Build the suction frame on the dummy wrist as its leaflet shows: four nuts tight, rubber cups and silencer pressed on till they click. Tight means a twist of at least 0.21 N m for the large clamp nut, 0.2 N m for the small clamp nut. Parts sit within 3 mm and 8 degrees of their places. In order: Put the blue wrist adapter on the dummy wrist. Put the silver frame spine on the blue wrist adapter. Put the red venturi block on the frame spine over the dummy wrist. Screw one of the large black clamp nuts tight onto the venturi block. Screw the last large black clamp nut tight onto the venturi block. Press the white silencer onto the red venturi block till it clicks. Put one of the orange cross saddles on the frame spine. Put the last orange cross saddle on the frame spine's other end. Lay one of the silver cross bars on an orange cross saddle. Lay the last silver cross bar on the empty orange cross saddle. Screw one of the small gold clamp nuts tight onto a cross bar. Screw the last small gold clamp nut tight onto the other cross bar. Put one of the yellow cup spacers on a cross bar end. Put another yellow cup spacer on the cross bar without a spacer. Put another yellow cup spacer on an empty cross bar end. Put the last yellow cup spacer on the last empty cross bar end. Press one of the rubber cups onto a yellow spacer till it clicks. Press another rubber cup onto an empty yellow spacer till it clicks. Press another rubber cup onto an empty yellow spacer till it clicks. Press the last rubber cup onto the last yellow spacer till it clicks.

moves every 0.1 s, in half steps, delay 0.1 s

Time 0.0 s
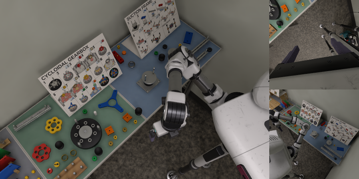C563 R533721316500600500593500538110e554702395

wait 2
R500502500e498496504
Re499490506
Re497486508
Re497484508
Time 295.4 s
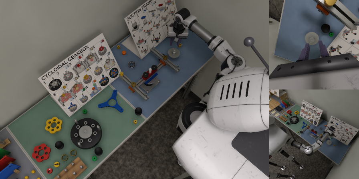C563 R571777475499600499400499506032e618722398

R552558578502504500500
R550560577502504500500
R544560567502504500500
R535562554
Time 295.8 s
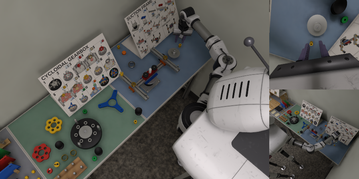C563 R580788488499600499400499509032e610728403

R520556534
R506550515
R500530504
hold
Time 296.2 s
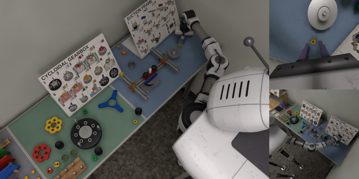C563 R583798492499600500400499509032e606733406

hold
hold
hold
R500514500500502500500
R502530500
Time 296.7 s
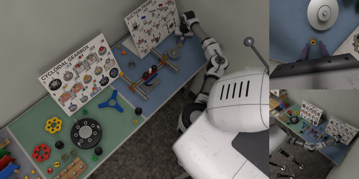C563 R583798492500600500400499509032e607733405

R504538500500502498500
R502532500
R502520498
hold
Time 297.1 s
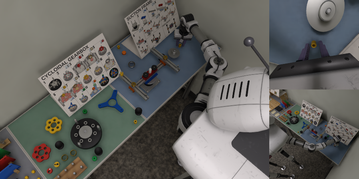C563 R584805492500600500401500510032e606736405

R500500500
R498498500500500500467
hold
R500500500
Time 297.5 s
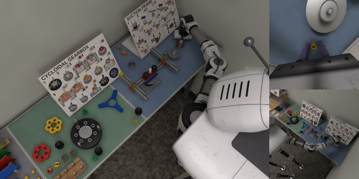C563 R584805492500600500401500510027e606736405

hold
hold
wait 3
R500476500
R500448500
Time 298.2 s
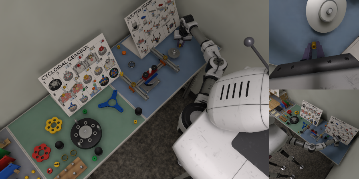C563 R584805492500600500401500510015e606736405

R500418496
R499406488
R491410463
R484426437
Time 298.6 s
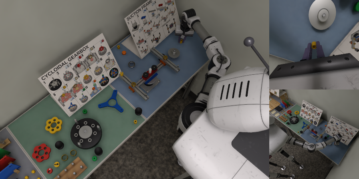C563 R583788490500600501401500510015e611726403

R480442416
R479450408e561480454
R478456404
R476456404
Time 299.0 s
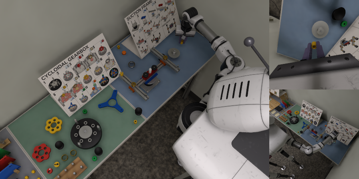C563 R578775471501600501401501510015e624721393

R476456404
R476456404
R476456404
R476456404
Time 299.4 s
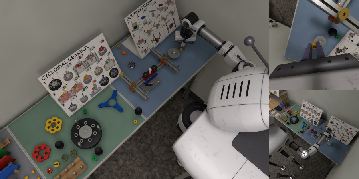C563 R574767454501600501401501510015e632716384

R474456404
R475458406
R478470416
R483488429
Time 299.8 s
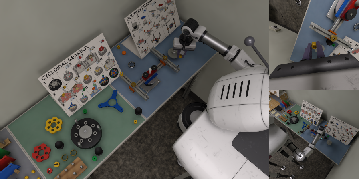C563 R569758435501600501401501510015e637711376

R489514457498500502500
R494530481
R498526496
R500512500
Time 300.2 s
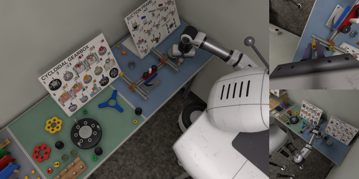C563 R567761427500600500401500510015e639713374

hold
hold
R500504502
R500508502
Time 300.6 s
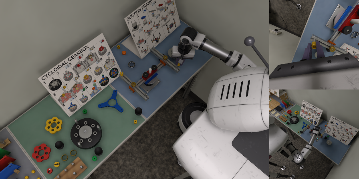C563 R567762427500600500401500510015e639713374

R500512502
R500514500
R500514500
R500514500
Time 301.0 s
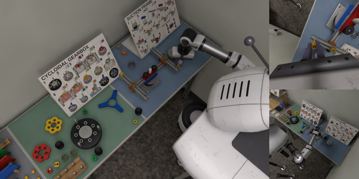C563 R567765427500600500401500510015e639714374

hold
hold
hold
R500516500
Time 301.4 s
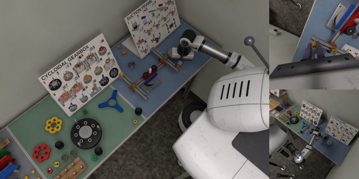C563 R567765427500600500401500510015e639715374

R500532500
R500536500
R500528500
R500514500
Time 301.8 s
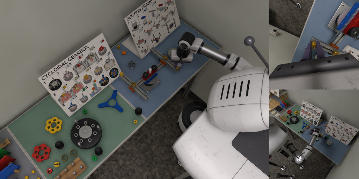C563 R567772427500600500401500510015e640718374

hold
R500504500
hold
R500504500500500498510
R500502500
R500500500500500500514
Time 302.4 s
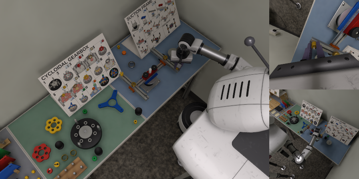C563 R567772427500600501401500510019e640717375

hold
hold
hold
hold
R502478500
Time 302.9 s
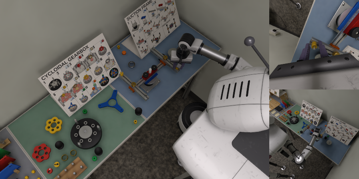C563 R567772427500600501401500510029e640717374

R502454500e496486500
R500434500e494474501
R500426500
R500434502
